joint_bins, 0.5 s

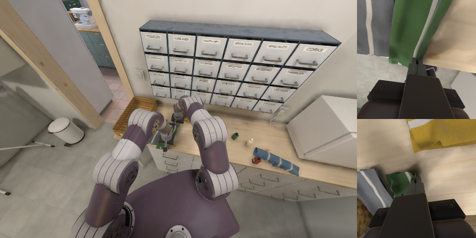R joints 3 47 43 52 2 32 28, 548 -215 33, 8 2 -100, -54 -84 -6, 3. L joints -40 56 13 87 -8 22 14, 409 -87 34, 6 2 -100, -55 -84 -4, 5. Torso joints 808. Base. Head -20 52. Camera 17 -29 827, 58 -21 -79, -34 -94 0

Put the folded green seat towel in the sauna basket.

122 106 120 137 124 149 139 1 133 100 123 144 133 144 118 8 128 128 128 128 128 128
